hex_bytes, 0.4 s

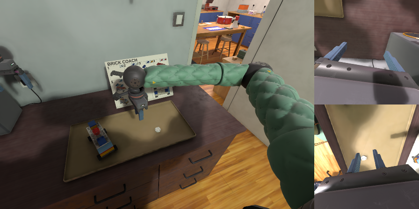R -86 465 447, 0 100 0, -50 -1 86, 37. L -652 345 505, 0 100 0, -98 0 -21, 110. Camera 607, 0 66 75, 100 0 0

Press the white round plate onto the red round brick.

46F6899978067F38B1AA980B8057FA8008007FF000
